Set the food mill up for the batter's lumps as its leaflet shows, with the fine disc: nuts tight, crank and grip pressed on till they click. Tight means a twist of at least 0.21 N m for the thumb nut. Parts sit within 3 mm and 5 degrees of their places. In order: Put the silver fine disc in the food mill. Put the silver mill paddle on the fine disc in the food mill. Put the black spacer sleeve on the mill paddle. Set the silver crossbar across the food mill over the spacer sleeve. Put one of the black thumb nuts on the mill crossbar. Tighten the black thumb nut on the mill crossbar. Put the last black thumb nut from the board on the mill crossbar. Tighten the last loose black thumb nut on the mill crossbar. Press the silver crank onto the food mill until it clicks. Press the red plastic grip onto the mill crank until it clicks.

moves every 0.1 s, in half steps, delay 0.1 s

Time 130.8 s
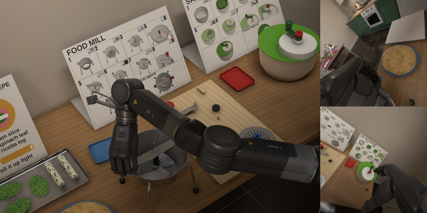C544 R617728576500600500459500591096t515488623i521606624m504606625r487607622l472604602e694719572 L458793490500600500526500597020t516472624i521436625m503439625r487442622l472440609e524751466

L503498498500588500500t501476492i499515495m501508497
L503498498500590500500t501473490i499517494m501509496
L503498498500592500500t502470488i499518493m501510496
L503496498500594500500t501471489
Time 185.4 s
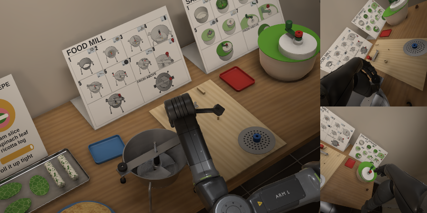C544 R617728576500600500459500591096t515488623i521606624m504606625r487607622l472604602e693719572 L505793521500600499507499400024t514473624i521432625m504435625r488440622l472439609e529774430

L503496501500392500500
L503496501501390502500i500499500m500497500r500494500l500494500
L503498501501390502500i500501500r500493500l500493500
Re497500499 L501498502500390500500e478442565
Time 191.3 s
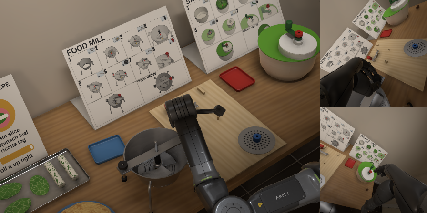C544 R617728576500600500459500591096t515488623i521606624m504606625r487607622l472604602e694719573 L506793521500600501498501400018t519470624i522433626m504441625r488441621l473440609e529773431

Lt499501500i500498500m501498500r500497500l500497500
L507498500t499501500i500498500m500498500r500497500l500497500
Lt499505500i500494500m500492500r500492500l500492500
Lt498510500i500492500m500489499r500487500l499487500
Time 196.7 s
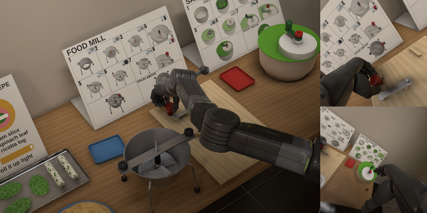C544 R617728576500600500459500591096t515488623i521606624m504606625r487607622l472604602e693719572 L491826585500600500558500418029t515480625i521435625m504436626r488435621l473433610e527760491

L502476499t501488498m500501499
L503464498t500490498i500507498m500504499
L503454498
L502456499i499508498
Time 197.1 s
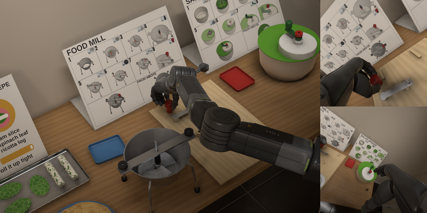C544 R617728576500600500459500591096t515488623i521606624m504606625r487607622l472604602e693719572 L491822585500600500558500418026t515476624i521435626m504434626r488440621l473438610e527759490

L502468499
L502482499
hold
L503496498t501489498
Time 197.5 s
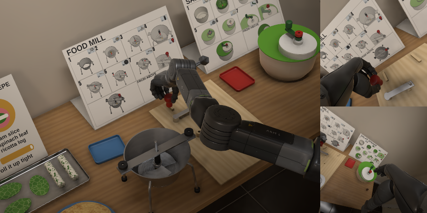C544 R617728576500600500459500591096t515488623i521606624m504606625r487607622l472604602e693719572 L491816585500600500558500418026t515476624i521435626m504435626r488440621l473438610e527757490

hold
L504496500t501488497m501504498
L509498506
L518502515502500499500i500508497
L531506528t501488497i500509497
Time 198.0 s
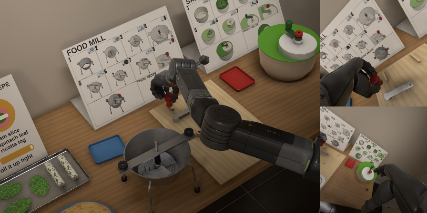C544 R617728576500600500459500591096t515488623i521606624m504606625r487607622l472604602e693719572 L492816586500600500558500419026t515476624i521435626m504435625r488440621l473438610e527757490

L544508541503500498500t501487497e513500534
L554510551505500497500e519496542
L555514553
L544518541502500499500t501486497
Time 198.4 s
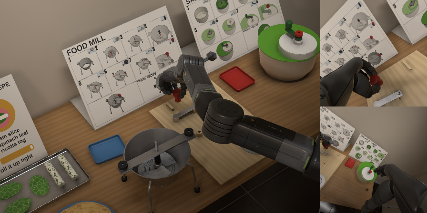C544 R617728576500600500459500591096t515488623i521606624m504606625r487607622l472604602e693719572 L500818594502600502558501419026t515476624i521436625m504435625r488440621l473438610e530757497

L529524525
L513522511503500501500
L505520501
L503514498
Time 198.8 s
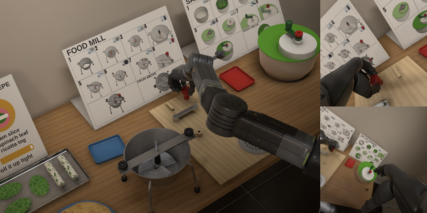C544 R617728576500600500459500591096t515488623i521606624m504606625r487607622l472604602e693719572 L507823601502600503558501419026t515476624i521436625m504435625r488440621l473438610e533759503

L503508498
hold
L502500499
L502498499
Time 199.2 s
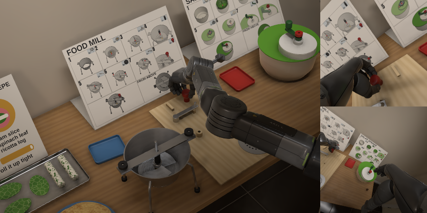C544 R617728576500600500459500591096t515488623i521606624m504606625r487607622l472604602e693719572 L507826601502600504558502419026t515476624i521436625m504435625r488440621l473438610e532760503

hold
Lt501489498i499507498m500503499
Lt500496500i500502500m500501500
L502496499t500501500i500499500m500499500r500499500l500499500
Lt500501500i500499500r500498500l500498500
Lt500502500i500498500m500498500r500497500l500497500
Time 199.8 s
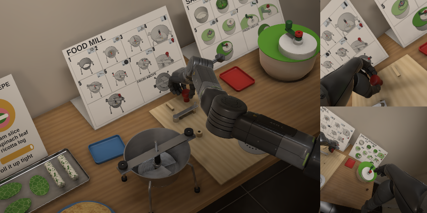C544 R617728576500600500459500591096t515488623i521606624m504606625r487607622l472604602e693719572 L506826601502600504558502419029t515478625i521434626m504434625r488440621l473438610e532760503

Lt500502500i500498500m500497500r500497500l500497500
Lt500505500i500493500m500493500r500493500l500493500
Lt500508500i500489500m500490500r500486500l499485500
Lt500505500r500486500l500485500
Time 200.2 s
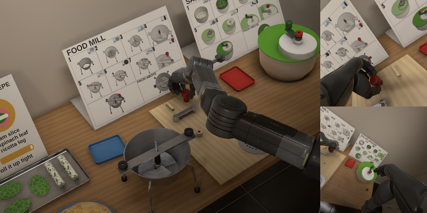C544 R617728576500600500459500591096t515488623i521606624m504606625r487607622l472604602e693719572 L506826601502600504558502419037t515481625i521429626m504428625r488434621l472432610e532760503

Lm500495500r500490500
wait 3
L503496498
hold
hold
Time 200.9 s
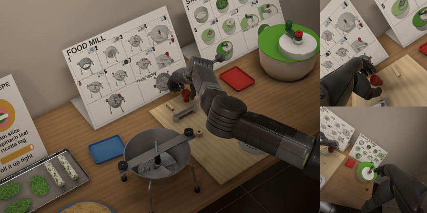C544 R617728576500600500459500591096t515488623i521606624m504606625r487607622l472604602e693719572 L506826601502600504558502419048t515485625i522422626m504422625r488421621l472419610e532760503

L503496501
hold
L503496498
hold
hold
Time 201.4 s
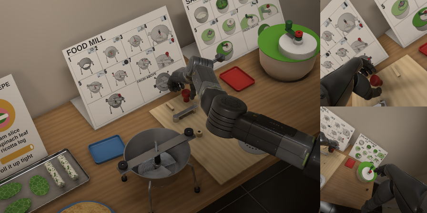C544 R617728576500600500459500591096t515488623i521606624m504606625r487607622l472604602e693719572 L507826601502600504558502418048t515485625i522422626m504422625r488421621l472419610e532760503

L502486499
L501472495t500499500i499501500m500501500r500501500l500501500
L495454480
L487446459498500501500t500497500i500503500m500503500r500502500
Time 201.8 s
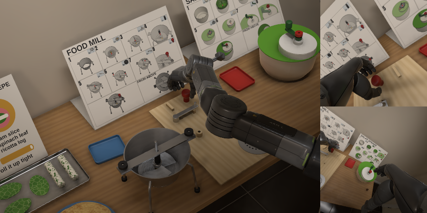C544 R617728576500600500459500591096t515488623i521606624m504606625r487607622l472604602e693719572 L506823600502600504558502419048t515485625i521422626m504422625r488422621l472419610e532759502

L476460433497502502500t501495500m500501500r500502500l500503500e478478443
L470484415497502502500t500498500i500502500m500502500l500501500e474484427
L469500414497502502500t500498500i500502500r500503500l500504500e475498424
L473504425495502503500t500493499i500505499m500503499
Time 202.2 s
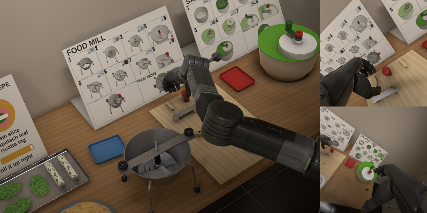C544 R617728576500600500459500591096t515488623i521606624m504606625r487607622l472604602e693719572 L501816587501600502557501418042t515481625i521425626m504424625r488424621l472421610e528754489

L482510448t500498500i500502500m500501500
L492512475t501493499i500504500m500502500
L499510491t500503500i500499500
Lm500501500
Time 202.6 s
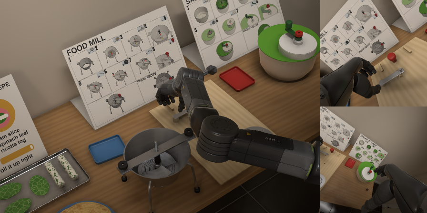C544 R617728576500600500459500591096t515488623i521606624m504606625r487607622l472604602e693719572 L497818576500600500557500418035t515477624i521428625m504426625r488426621l472424610e525756479

hold
Li500499500
Lt500500501r500501500
L502504499t500499500
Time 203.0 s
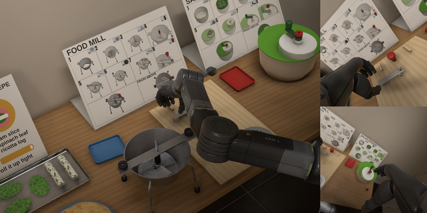C544 R617728576500600500459500591096t515488623i521606624m504606625r487607622l472604602e693719572 L497819576500600500557500418038t515480624i521427625m504427625r488426621l472424610e525756479

L502514499t500498500i500501500m500502500r500502500l500501500
L502528499t500496499i500502500m500501500l500502500
L503536498t500499500m500501500l500501500
L503536498t500496500m500501500l500501500
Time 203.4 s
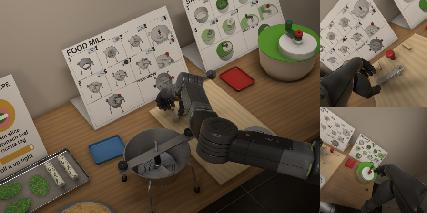C544 R617728576500600500459500591096t515488623i521606624m504606625r487607622l472604602e693719572 L497824576500600500557500418034t515477624i521429625m504428625r488428621l472425610e524757479

L503532498t500501500e498522504
L502522499t500501500e498520504
L502516499
L502508499
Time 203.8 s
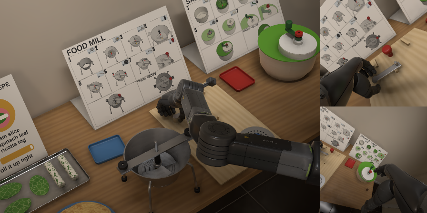C544 R617728576500600500459500591096t515488623i521606624m504606625r487607622l472604602e693719572 L497830576500600500557500418033t515477624i521429625m504429625r488428621l472426610e524761480

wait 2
Lt500498500i500502500m500502500r500502500l500502500
Lt500496500i500504500m500505500r500505500l500504500
Li500504500l500504500
Lt500496500i500504500m500505500r500504500l500505500
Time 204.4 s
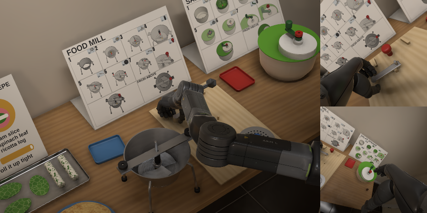C544 R617728576500600500459500591096t515488623i521606624m504606625r487607622l472604602e693719572 L497831576500600500557500418030t515476624i521431625m504431625r488430621l472428610e524762480

Lt500497500i500504500m500505500r500504500l500505500
Lt500497500i500504500m500505500r500504500l500506500
Lt500496500i500504500m500505500r500504500l500506500
Lt500496500i500504500m500505500r500504500l500506500
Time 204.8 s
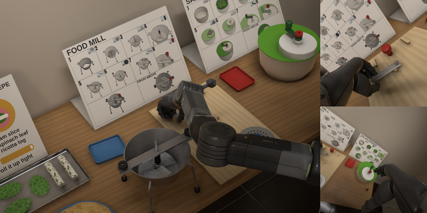C544 R617728576500600500459500591096t515488623i521606624m504606625r487607622l472604602e693719572 L497831576500600500557500418020t515472624i521436625m504438625r488436621l472434610e524762480

Lt500501500i500504500m499500500r500504500l500506500
Lr500505500l500506500
L502496499t500494498i500502499m500502499r500505500l501503500
L502486499t501487497i500503499m501504499
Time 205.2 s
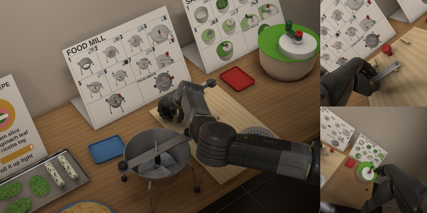C544 R617728576500600500459500591096t515488623i521606624m504606625r487607622l472604602e693719572 L497831576500600500557500418018t515472624i521439626m504439626r488441621l472442610e524762480

L503474498t501490498i500502499
L503464498t500493499m500503499
L502458499t500493498i499505498m500504498
L503460501t500492498m500505498
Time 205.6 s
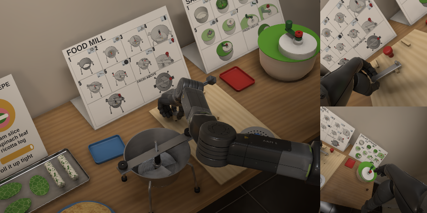C544 R617728576500600500459500591096t515488623i521606624m504606625r487607622l472604602e693719572 L497827575500600500557500418015t516469624i521438626m504439626r488444621l473443610e524761479

L503464501t500490497i499506498
L503480498t501488496
Lt501487496i500507498m500505498
hold
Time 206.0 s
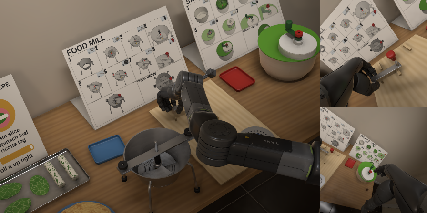C544 R617728576500600500459500591096t515488623i521606624m504606625r487607622l472604602e693719572 L497821575500600500557500418015t516469624i521439625m504439626r488444621l473443610e524759478

Lt500488497
L502494499
L502486492
L500476484502500499500
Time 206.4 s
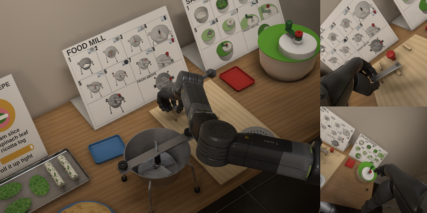C544 R617728576500600500459500591096t515488623i521606624m504606625r487607622l472604602e693719572 L497821575500600500557500418014t516468624i521439625m503439625r488444621l473443610e524759478

L496458467503502498500
L493440453503502498500
L491426442504502495500
L490420436504502495500e501488436
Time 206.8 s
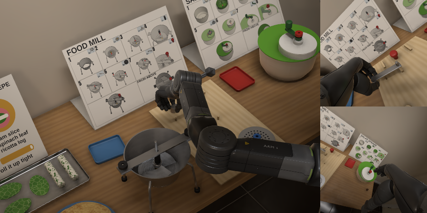C544 R617728576500600500459500591096t515488623i521606624m504606625r487607622l472604602e693719572 L495813569501600502556501417014t516468624i521439625m503439625r488444621l473443610e523758470

L486420431502502496500e502492438
L488424430502502496500
L487432424502502496500
L484436416505502497500
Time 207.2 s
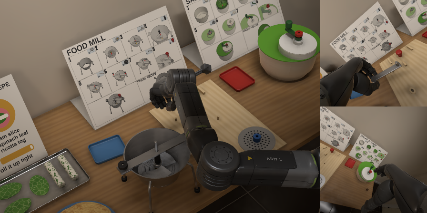C544 R617728576500600500459500591096t515488623i521606624m504606625r487607622l472604602e693719572 L492797555504600505555502416014t516468624i521439625m503439625r488444621l473443610e523758456

L484444412507502496500
L485450409506504494500
L482454408504504495500
L482456408504502495500
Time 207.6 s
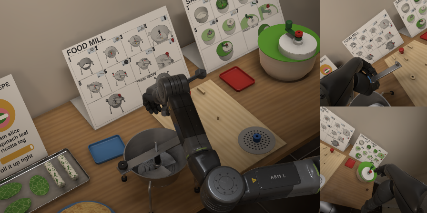C544 R617728576500600500459500591096t515488623i521606624m504606625r487607622l472604602e693719572 L489785536507599509553505416014t515468624i521439625m503439625r488444621l473443610e525763442

L482460404506502494500
L483470405506502494500
L485486418504502495500
L490500436502502496500
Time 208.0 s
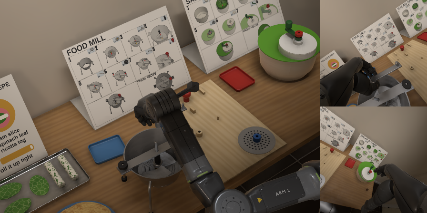C544 R617728576500600500459500591096t515488623i521606624m504606625r487607622l472604602e693720572 L485777516510598514552507415014t515468624i521439625m503439625r488444621l473443610e528771433

L495512461501502497500
L499516482
L501510495
L502502499
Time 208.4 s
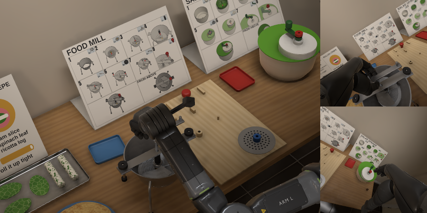C544 R617728576500600500459500591096t515488623i521606624m504606625r487607622l472604602e693720572 L483779507512598515551507414014t515468624i521439625m503439625r488444621l473443610e530775428

hold
hold
L503502501497496502500
L501506502493494504500
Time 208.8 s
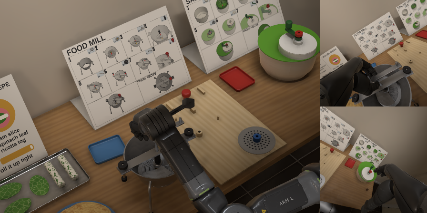C544 R617728576500600500459500591096t515488623i521606624m504606625r487607622l472604602e693720572 L483780507512598515551507414014t515468624i521439625m503439625r488444621l473443610e530775428

L503506501
L503504501
L503506501m501506498
L503508501
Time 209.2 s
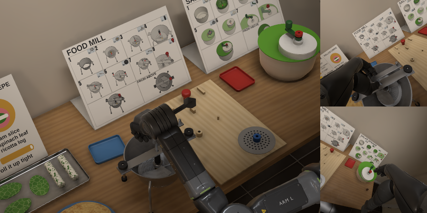C544 R617728576500600500459500591096t515488623i521606624m504606625r487607622l472604602e693720572 L483782507510599512553505416014t515468624i521439625m503439625r488444621l473443610e530775428

hold
hold
hold
L504504500499498503500
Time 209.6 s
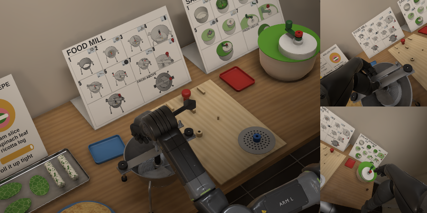C544 R617728576500600500459500591096t515488623i521606624m504606625r487607622l472604602e693720572 L483783507510599512553505416014t515468624i521439625m504439626r488444621l473443610e531776427

L506512499498498504500
L505512497
L503510498499500503500
L502510499
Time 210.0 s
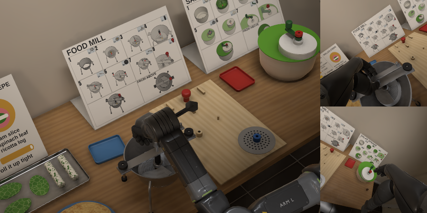C544 R617728576500600500459500591096t515488623i521606624m504606625r487607622l472604602e693720572 L483786507509599511554505416014t515468624i521439625m504439626r488444621l473443610e531777426

L502510499e501508502
L502510499e502510499
Le502508499
L502504499
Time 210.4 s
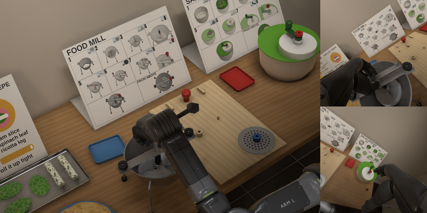C544 R617728576500600500459500591096t515488623i521606624m504606625r487607622l472604602e693719572 L483786507507599512554506416014t515468624i521440625m504439625r488444621l473443610e531778426

L502498499
L500494500
L500490500
L503490501
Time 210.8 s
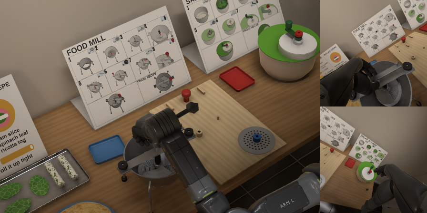C544 R617728576500600500459500591096t515488623i521606624m504606625r487607622l472604602e693719572 L483786507508599511554505416014t515468624i521440625m504439626r488444621l473443610e531778427

hold
hold
hold
L503496498
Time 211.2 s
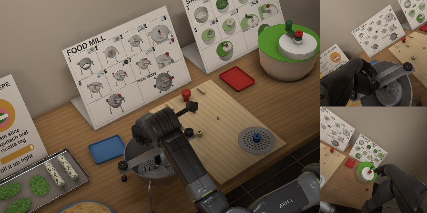C544 R617728576500600500459500591096t515488623i521606624m504606625r487607622l472604602e693719572 L483785507508599511554505416014t515469624i521439625m504439626r488444621l473443610e531777427

L503500498500498500500t500491498i499505499m500505498
Lt500497499i500502499m500502499
Lt500501500i500499500m500499500r500499500
L503496501t500501500m500498500r500498500l500498500
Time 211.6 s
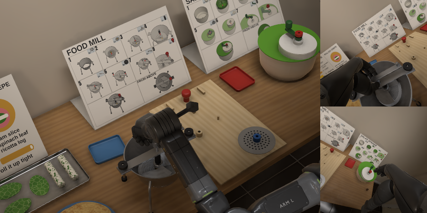C544 R617728576500600500459500591096t515488623i521606624m504606625r487607622l472604602e693719572 L483786507508599511555505416015t515470624i521439625m504439626r488444621l473443610e531778427

L503494501t500501500i500498500m500498500r500497500l500497500
Lt500502500i500497500m500497500r500497500l500496500
Lt500506500i500494500m500493500r500493500l500493500
Lt500508500i500491500m500491500r500491500l500490500
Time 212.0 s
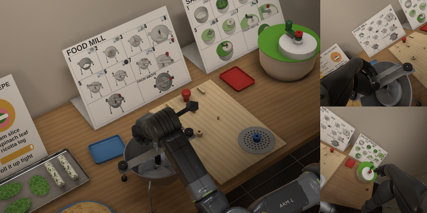C544 R617728576500600500459500591096t515488623i521606624m504606625r487607622l472604602e693719572 L483785507508599511555505416021t515472624i521436625m504436626r488441621l473439610e531777427

Lr500490500l501491500
Lr500491500l500491500
L502494499t500501500
L502482499
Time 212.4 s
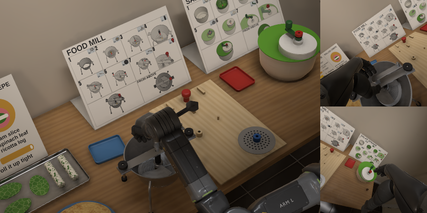C544 R617728576500600500459500591096t515488623i521606624m504606625r487607622l472604602e693719572 L483785507508599511555505416036t515479624i522428625m504428626r488429621l473428610e531777427

L503468501t500502500i500498500m500498499r500497500l500496499
L505456504t500504500i499495500m500496499r500495500l500495499
L508454514t500502500i499498500m500498500r500497500l500497500
L515470540498502501500t500505500i500495500m500495500r500495500l500495500
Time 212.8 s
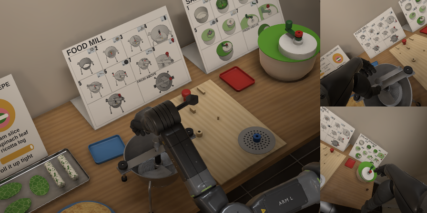C544 R617728576500600500459500591096t515488623i521606624m504606625r487607622l472604602e693719572 L483779507508599511555505416041t515481624i521425625m504425625r488424621l473422609e530775429

L520488568497502502500
L525498592498502504500
L530502604498502504500t500502500
L530520601497502502500
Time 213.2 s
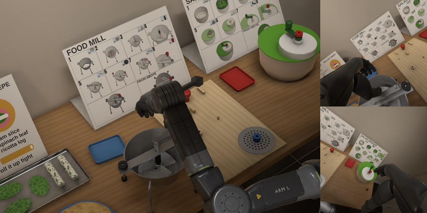C544 R617728576500600500459500591096t515488623i521606624m504606625r487607622l472604602e693719572 L487776523507599509553504415049t515485624i521421625m504421625r488421621l473418609e527768436

L529536599498502504500
L527544596498502504500e493466551
L526544594498504504500e493468558
L526544594e494474567
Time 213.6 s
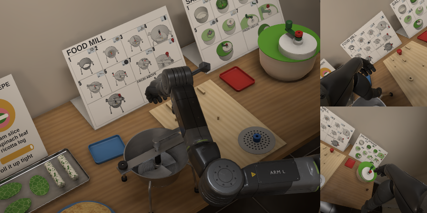C544 R617728576500600500459500591096t515488623i521606624m504606625r487607622l472604602e693719572 L493785545505600506552502414050t515486624i521421625m504421625r488420621l473418609e524760447

L529548595499502503500
L527546596498502504500
L526546594498502504500
L527546596498502504500
